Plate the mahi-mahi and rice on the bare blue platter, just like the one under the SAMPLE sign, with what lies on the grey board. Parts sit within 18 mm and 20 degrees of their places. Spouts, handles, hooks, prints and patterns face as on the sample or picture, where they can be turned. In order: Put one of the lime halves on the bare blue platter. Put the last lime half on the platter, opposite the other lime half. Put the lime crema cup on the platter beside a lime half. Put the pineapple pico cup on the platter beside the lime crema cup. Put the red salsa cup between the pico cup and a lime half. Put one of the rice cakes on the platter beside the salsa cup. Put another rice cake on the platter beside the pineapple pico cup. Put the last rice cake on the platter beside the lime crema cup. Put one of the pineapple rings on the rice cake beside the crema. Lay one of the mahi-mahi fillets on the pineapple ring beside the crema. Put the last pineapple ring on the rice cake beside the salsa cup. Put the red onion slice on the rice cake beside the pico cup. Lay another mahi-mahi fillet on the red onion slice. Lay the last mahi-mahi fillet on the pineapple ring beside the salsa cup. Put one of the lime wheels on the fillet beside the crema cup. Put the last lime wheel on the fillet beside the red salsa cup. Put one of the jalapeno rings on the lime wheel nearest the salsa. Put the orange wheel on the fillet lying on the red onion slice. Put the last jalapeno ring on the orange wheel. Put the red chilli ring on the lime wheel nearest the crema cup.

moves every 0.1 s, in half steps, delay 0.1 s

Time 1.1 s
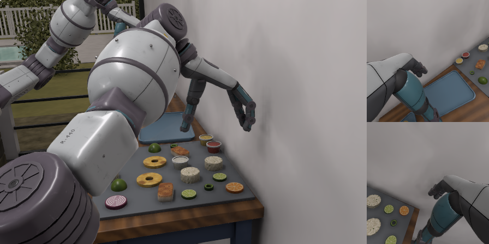C519 R518570445500600500600500509119t521486652i530630654m506630655e456560343 L452545579501600500400501490119t521514652i530370654m506370654e346565608

hold
R500494500e504514507 L500494500
R498480500e509526521 L498480500e512496499
R498464500e509526531 L498464498e526496496
R498450500500500498500e508514535 L500454500e534490495
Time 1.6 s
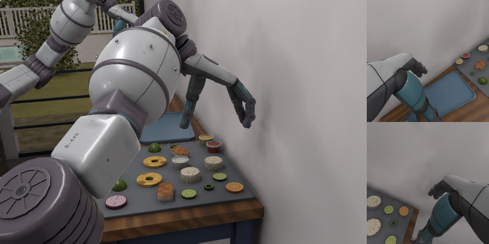C519 R518567445500600500600500509119t521486652i530630654m506630655e457563345 L451541579501600500400501490119t521514652i530370654m506370654e347564608

R500452500e504502530 L500456500500500500500e529486494
R500466500e501498524 L498464500e521486495
R502464500e498492521 L500462500e518480496
R500458500e499486523 L502458500e517474494
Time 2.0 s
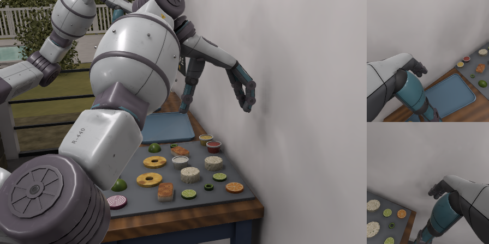C519 R518557445501600500600499509119t521486652i530630654m506630655e458564351 L451532580501600500400501490119t521514652i530370654m506370654e353562607

R500458500e499488525 L500456500e521474493
R500460500e500490527 L500460500e523478493
R500466502e500494529 L502464500e523480493
R502474502e498502529 L504472499e521486493
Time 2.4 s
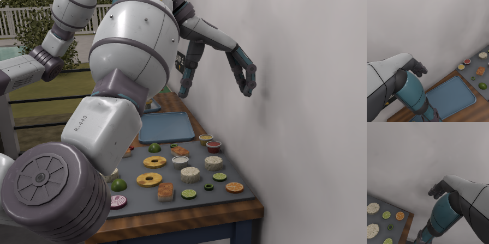C519 R518548445501600500600499509119t521486652i530630654m506630655e457562356 L451523579501600500400501490119t521514652i530370654m506370654e357556606

R502488500498500502500e498514529 Le515492495
R502498500e498516521
Le506506499
Re500502502 Le510504498
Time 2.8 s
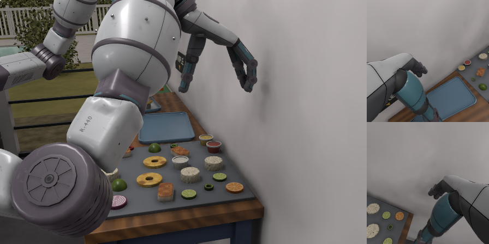C519 R518546445499600500600501509119t521486652i530630654m506630655e457564361 L452521579501600500400501490119t521514652i530370654m506370654e359554605

L500498500
hold
R494502489e496496482
R484500475e493484457
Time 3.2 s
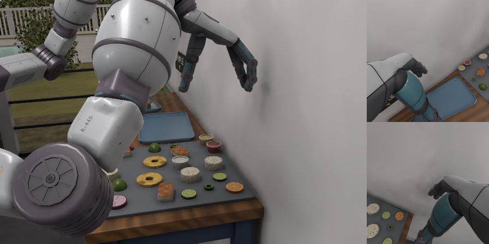C519 R518546445500600499600500509119t521486652i530630654m506630655e457564362 L452521579501600500400501490119t521514652i530370654m506370654e361555605

R472498457e484478426
R462500441e478468409
R453496424502500500500e467458388
R446500414e454450373
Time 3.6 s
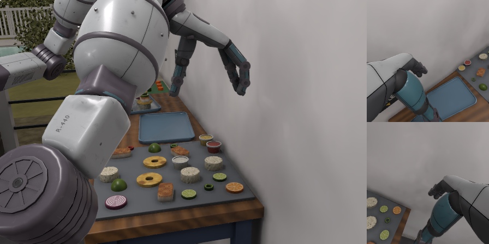C519 R511546435500600499600500509119t521486652i530630654m506630655e454559348 L452521579501600500400501490119t521514652i530370654m506370654e360555605

R441498407e440442366
R440498405e431442372
R440500405e430468386 L500500500
R441498407e434496404
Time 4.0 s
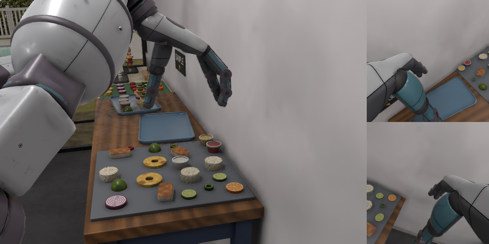C519 R499546416501600499600499509119t521486652i530630654m506630655e442549321 L451521579501600500400501490119t521514652i530370654m506370654e360555605

R441500407e434510414
R441500407e428508415
R440498405e422508417
R440498405500500500500e415504418
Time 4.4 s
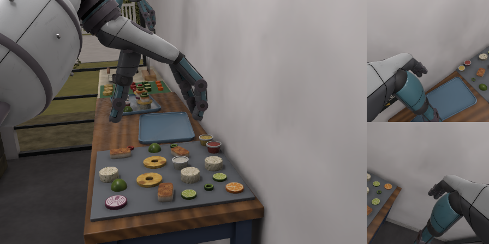C519 R486546396501600500600499509119t521486652i530630654m506630655e428549302 L452521579501600500400501490119t521514652i530370654m506370654e360555605

R441500407e409504422
R443500410e406502428
R449500419e411502438
R456500432e419500448
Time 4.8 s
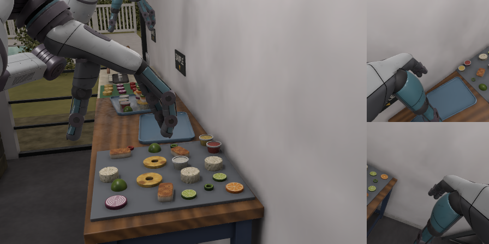C519 R474546377502600500600498509119t521486652i530630654m506630655e408550285 L452520579501600500400501490119t521514652i530370654m506370654e360555605

R466500448e437496465
R477498462
R487500478
R496500491
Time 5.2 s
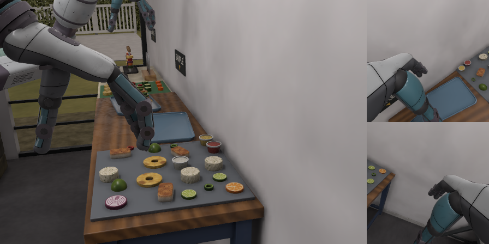C519 R467546366501600500600499509119t521486652i530630654m506630655e394549276 L451520579501600500400501490119t521514652i530370654m506370654e360554605

hold
hold
hold
hold
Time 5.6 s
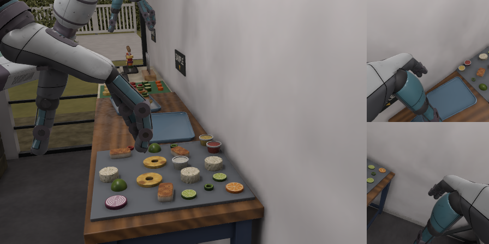C519 R467546366501600500600499509119t521486652i530630654m506630655e392549276 L452521579501600500400501490119t521514652i530370654m506370654e360554605

Li501500500m501500500
Li503500500m502500500
Li503500500m503500500
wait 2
Li501500500
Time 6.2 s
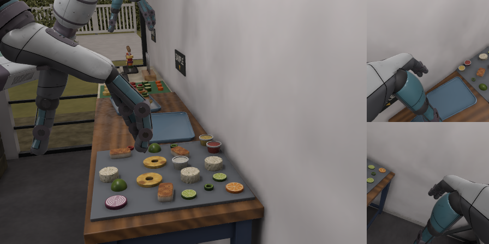C519 R467546366501600500600499509119t521486652i530630654m506630655e392549276 L452520579501600500400501490119t521514652i534371654m509370654e360554605

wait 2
L500500502
L504504509500498500500
L511508522498494500500e494496501
L519514539498490502500e481490506
Re500500502 L523520556498486500500e471484508
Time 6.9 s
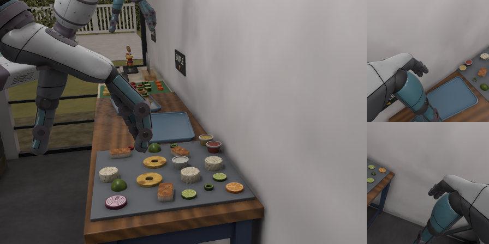C519 R467546366501600500600499509119t521486652i530630654m506630655e392549276 L453521582501600499401501488119t521514652i534371654m509370654e359554605

L525528576496482501500e463488508
L523534595496480499500e451476511
L517548615498476500500e439482511
L507554636500472498500e437482512
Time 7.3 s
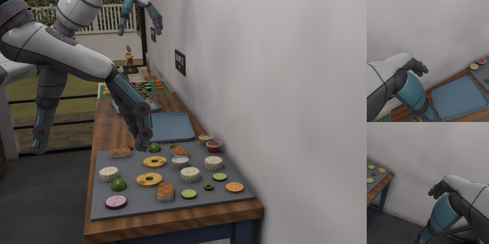C519 R467546366501600500600499509119t521486652i530630654m506630655e392549275 L458527597500600497403499476119t521514652i534371654m509370654e352551607

L497564652500468498500e431486511
L479574666500466500500e428490510
L460580673502466500500e427492504
L442584674504466499500e425494502
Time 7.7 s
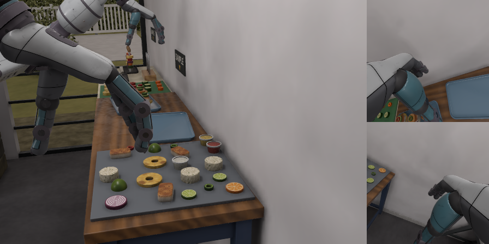C519 R467546366501600500600499509119t521486652i530630654m506630655e392549275 L457540628500600495410498456119t521514652i534371654m509370654e340548608

L427586672504466499500e424498500
L416584660506468499500e426496500
R500500500 L409580645506472501500
L411570624506476501500
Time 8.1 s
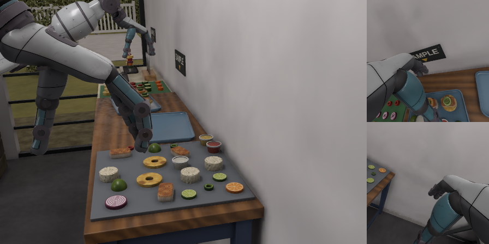C519 R467546366501600500600499509119t521486652i530630654m506630655e392549276 L443557663501600496424498435119t521514652i534371654m509370654e326547609

L419560600504478501500
L434550574504484501500
L453534549504490501500e475508499
L475518526504494501500
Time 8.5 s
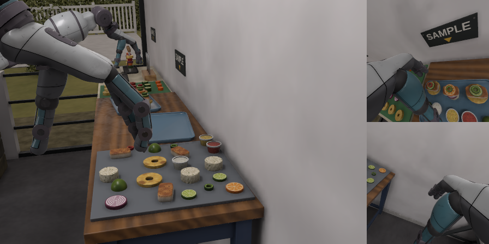C519 R467546366501600500600499509119t521486652i530630654m506630655e392549276 L426570685500600499434499424119t521514652i534371654m509370654e316545608

hold
hold
L500500500500500500500
hold
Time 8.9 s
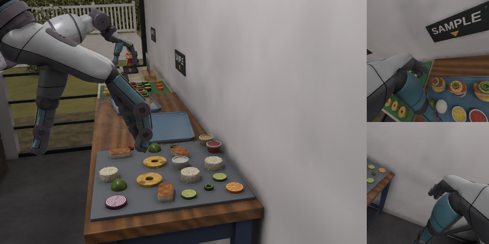C519 R467546366501600500600499509119t521486652i530630654m506630655e393550276 L423573689500600500437500423119t521514652i534371654m509370654e314546608

L501500496
L503500487
L507500476
L511498459500504500500
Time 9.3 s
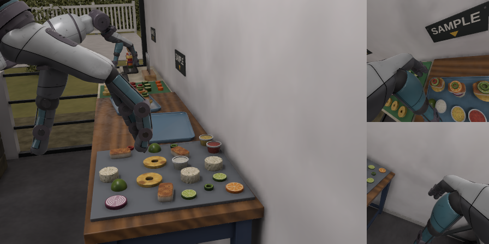C519 R467546366501600500600499509119t521486652i530630654m506630655e393550276 L423573688500600500437500423119t521514652i534371654m509370654e313546608

L518498441500506500500
L524500423500510500500
L529500408500512500500t500498501i500506501m500503500
L533500390498514500500t500494501i500509501m500506500
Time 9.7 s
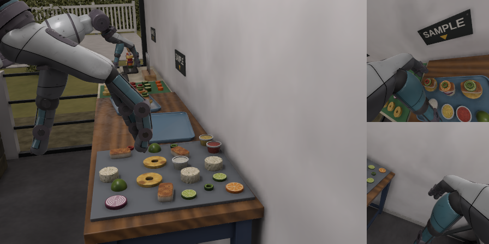C519 R467546366501600500600499509119t521486652i530630654m506630655e393550276 L427573676500600501433501425119t521514652i534371654m509370654e310545607

L537500379498514500500t500491501i500511500m500509500e489502498
L538500375498512500500t500489501i500510500m500510500
L538500377498512498500t500489501i500510500m500511500
L538500377498514500500i500510500m500511500
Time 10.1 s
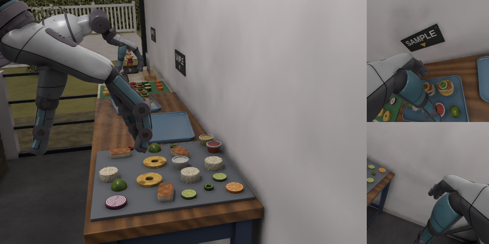C519 R467546366501600500600499509119t521486652i530630654m506630655e393550276 L434573651500600501427501432104t522506653i534384655m509379654e307544606

L538498377498514500500i500510500m500511500
L538498375498512500500t500499498i500510500m500510500
L538500375498512500500t500495499i500505500m500510500
L538500375498514500500t500492499i500505500m500505500
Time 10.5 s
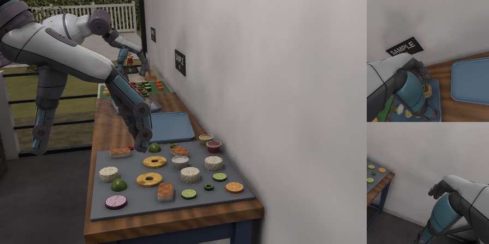C519 R467546366501600500600499509119t521486652i530630654m506630655e393550276 L442572625500600501421501439082t522497654i534397655m509394654e309544607

L538500377498514500500t500490500m500505500
L538500377498514500500t500490500i500503500m500504500
L538500377498512500500t500494500i500503500
L538500377498512500500t500501500i500501500m500501500
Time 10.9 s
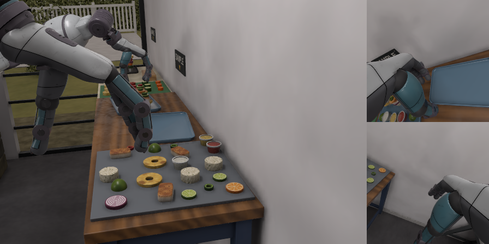C519 R467546366501600500600499509119t521486652i530630654m506630655e393550276 L451572599500600501415501447064t522486653i534402655m509401654e319547608

L538500377498514500500t500499500
Re502500500 L538500377498514500500t500494500i500502500m500503500e582514498
L538500377498512500500t500483498i499507499m500508498e589512497
L538498377500512500500t500499500i500499500m500499500e596512491
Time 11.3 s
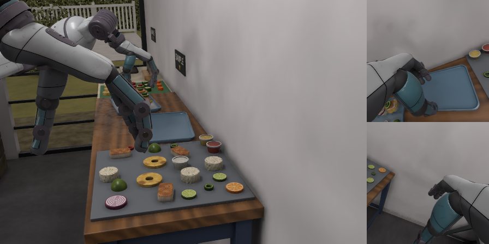C519 R467546366501600500600499509119t521486652i530630654m506630655e393550276 L459573572500600500411500455059t522483653i534403655m509403654e335551609

L537504377500514500500e599516486
L537510379500514500500e599516482
L534530386500514500500m500499500
L531558401498512500500
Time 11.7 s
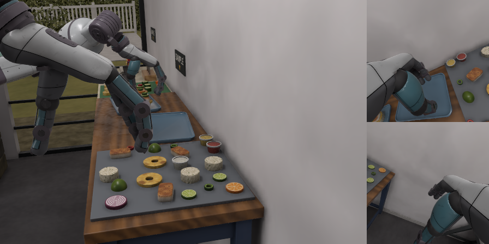C519 R467547366501600500600499509119t521486652i530630654m506630655e393550276 L467574546500600501407501464058t522481653i534403655m509402654e356554606

L522586423498512500500
L512598454498510498500
L506594480500506498500e492524502
L501582496
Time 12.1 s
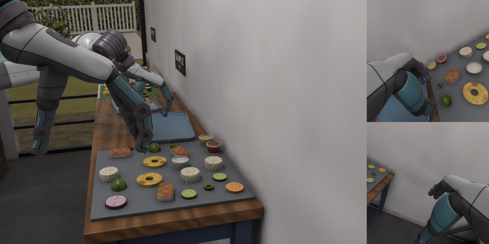C519 R467546366501600500600499509119t521486652i530630654m506630655e393550276 L472589529500600500404500472059t522482653i534403655m509402654e367560602

L500562500
L498544500
L498528500
L500514502
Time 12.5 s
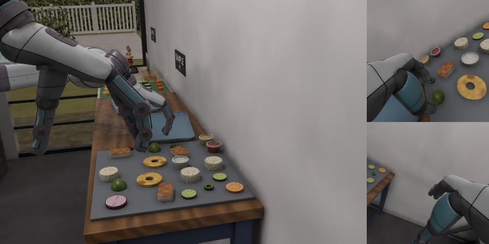C519 R467546366501600500600499509119t521486652i530630654m506630655e393550276 L472603529501600500404501473059t522482653i534403655m509402654e365564603

L500504502
hold
hold
L500502500
L502506500
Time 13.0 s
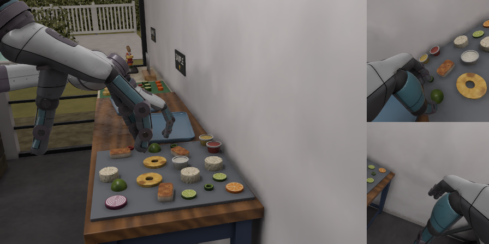C519 R467546366501600500600499509119t521486652i530630654m506630655e393550276 L472605529501600500404501473059t522482653i534403655m509402654e365564603

L504508501
L504510501
L504512501
L502512500
